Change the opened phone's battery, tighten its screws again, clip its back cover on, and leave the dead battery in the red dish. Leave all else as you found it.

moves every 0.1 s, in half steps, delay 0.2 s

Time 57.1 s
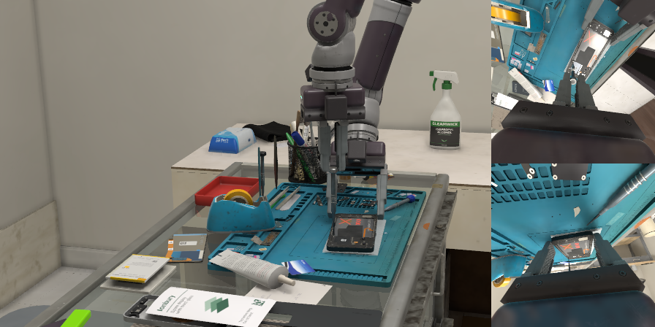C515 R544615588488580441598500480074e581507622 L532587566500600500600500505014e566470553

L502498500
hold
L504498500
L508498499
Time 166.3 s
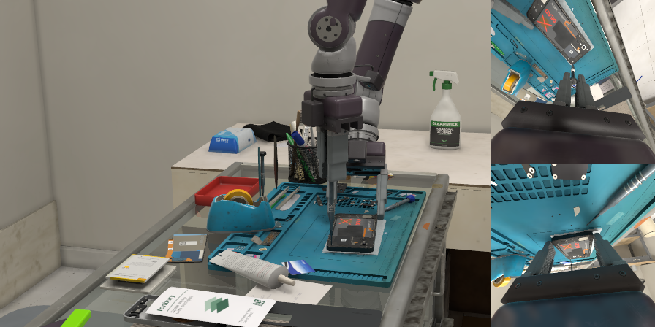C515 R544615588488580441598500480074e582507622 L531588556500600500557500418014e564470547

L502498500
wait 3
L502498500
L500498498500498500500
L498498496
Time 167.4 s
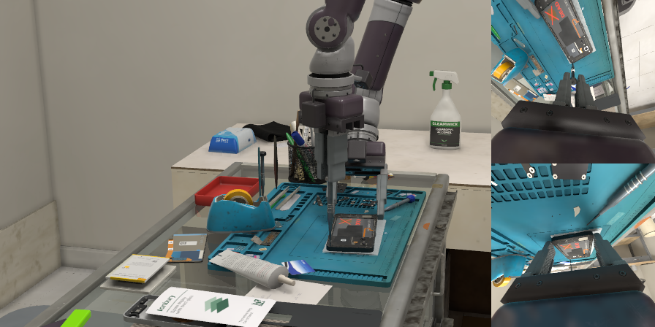C515 R544615588488580441598500480074e582507622 L530588555500600500561500421014e563470546

L502494498
L502494500
hold
hold
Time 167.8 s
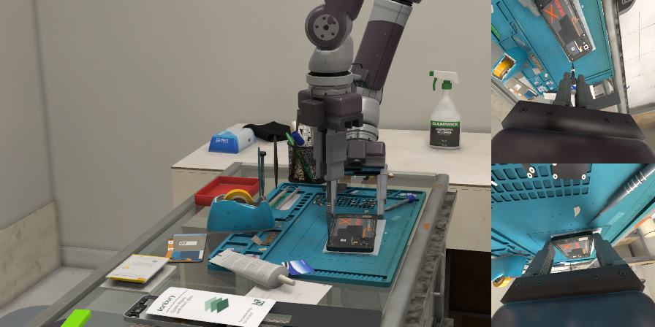C515 R544615588488580441598500480074e582507622 L530587554500600500561500420014e564469546

hold
L504494500500548500500
L504490498500594500500
L504490498500614500500
L504494500500614500500
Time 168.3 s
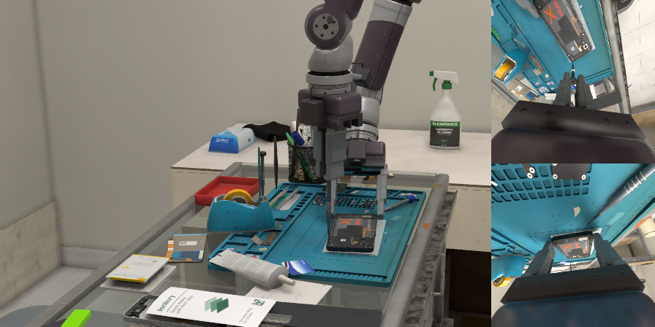C515 R544615588488580441598500480074e582507622 L530586554500600500541500409014e564469546

L506496503500616502500
L506496503500616502500
L504496502498616500500
L504498504498616500500
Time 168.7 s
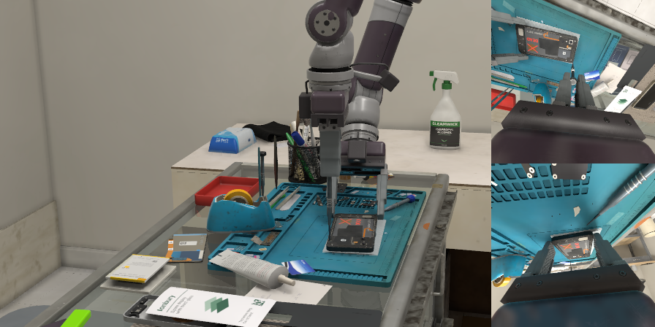C515 R544615588488580441598500480074e582507622 L530585554500600501461501408014e565468546

L504498504500616500500
L504500504500616500500
L502500502500616502500
L502500502500616502500
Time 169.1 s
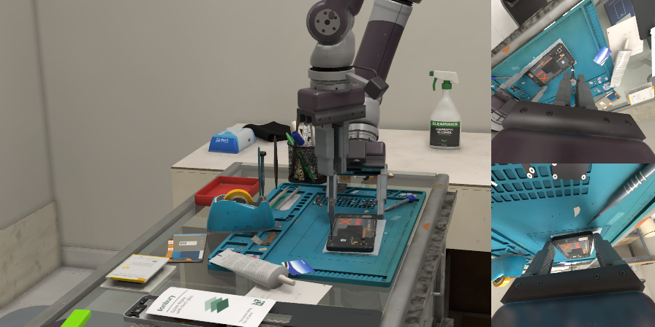C515 R544615588488580441598500480074e582507622 L531585555501600500405501468014e565468546

L500500502500616500500
L500498502500616500500
L500498502500616500500
L502498502500616502500
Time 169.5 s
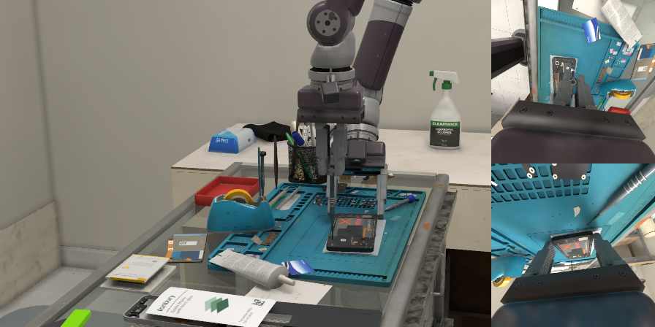C515 R544615588488580441598500480074e582507622 L530586555501600500413500549014e565468547

L502498504500616502500
L504498502500608500500
L504500502500570500500
L502502500
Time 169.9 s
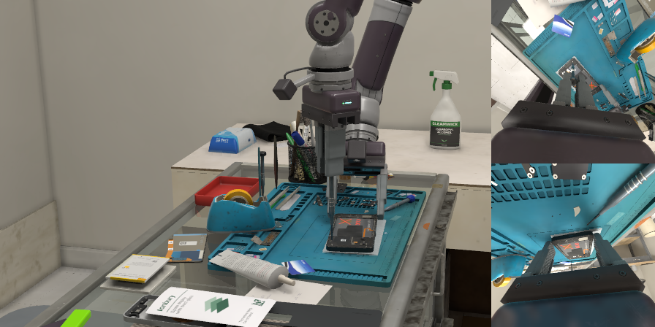C515 R544615588488580441598500480074e582507622 L530586556500600500479500598014e565468547

L502502500
L502500500500500500500
hold
hold
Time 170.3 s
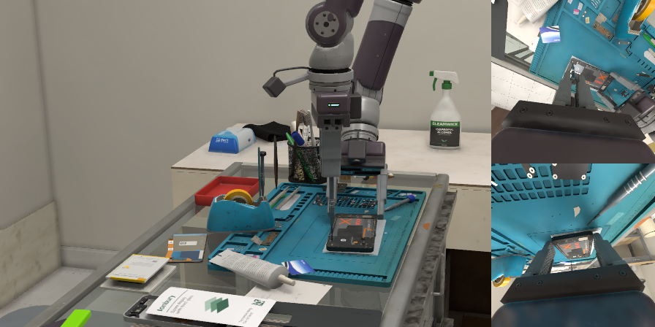C515 R544615588488580441598500480074e582507622 L530586556500600500499500600014e564469547

L502502500
L502506500
L502506498
L502504500
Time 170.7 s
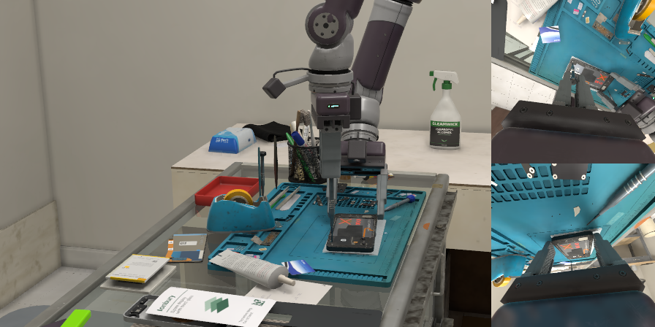C515 R544615588488580441598500480074e582507622 L530587556500600500499500600014e564470547

hold
hold
hold
hold
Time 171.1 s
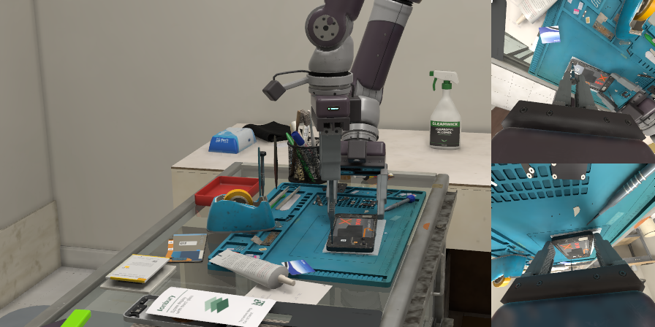C515 R544615588488580441598500480074e582507622 L530587556500600500499500600014e564470547

L502500498500494500500
L504502498500458500500
L504502498500420500500
L504502498500400500500
L502500498500394500500
L504500498500394500500
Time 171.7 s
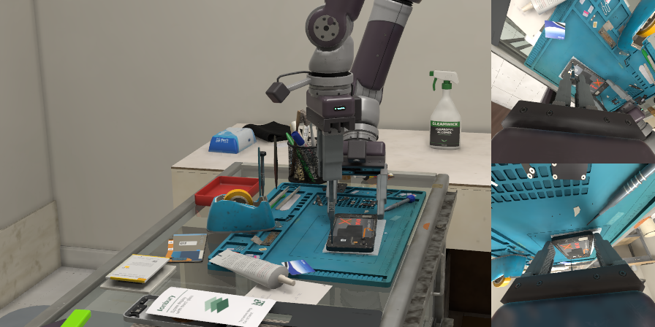C515 R544615588488580441598500480074e582507622 L530587556500600500463500593014e564470547

L504502498500396500500
L504502498500394500500
L504500498500394498500
L506500499500394500500
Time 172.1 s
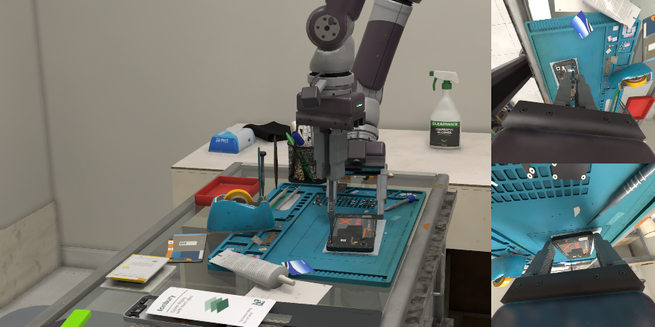C515 R544615588488580441598500480074e582507622 L530587555500600500409500542014e564470547

L506502501500396500500
L506502501500396500500
L506500501502396500500
L506500501502394500500
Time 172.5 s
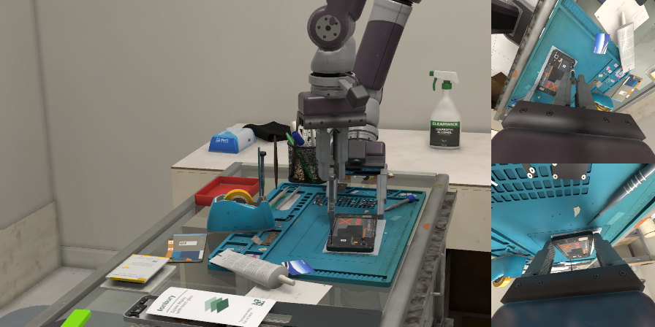C515 R544615588488580441598500480074e582507622 L531587555500600500405500468014e564469547

L504502502500394498500
L504502502500396498500
L504500502500398500500
L504500502500396500500
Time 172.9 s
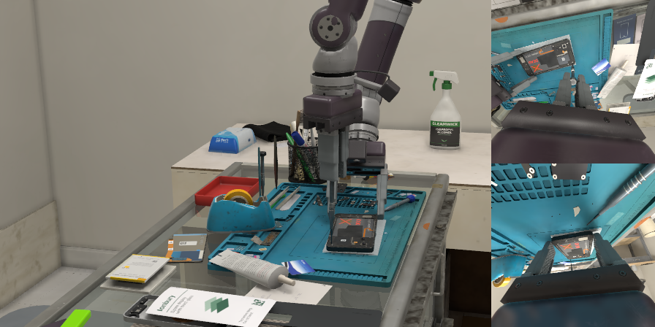C515 R544615588488580441598500480074e582507622 L531587555500600500454500411014e564469547

L504498504502396500500
L502498504502396500500
L502498502502402500500
L502498502500438500500
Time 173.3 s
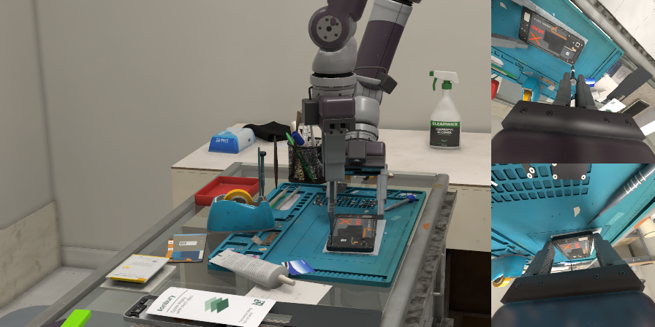C515 R544615588488580441598500480074e582507622 L531588556500600500527500404014e564469547

hold
hold
L502498500500500500500
hold
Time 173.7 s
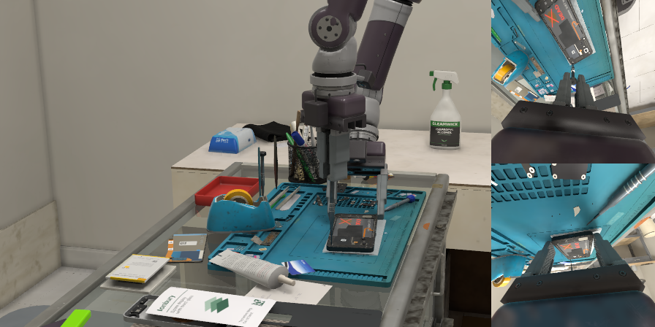C515 R544615588488580441598500480074e582507622 L531588556500600500560500420014e564470547

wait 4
L500498498
L498498496
L498498496
L498498496
L498496496
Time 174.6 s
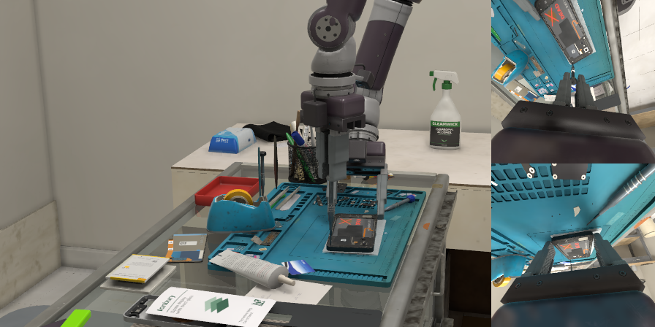C515 R544615588488580441598500480074e582507622 L531588556500600500560500420014e564470547

L500494498
L500492498
hold
hold
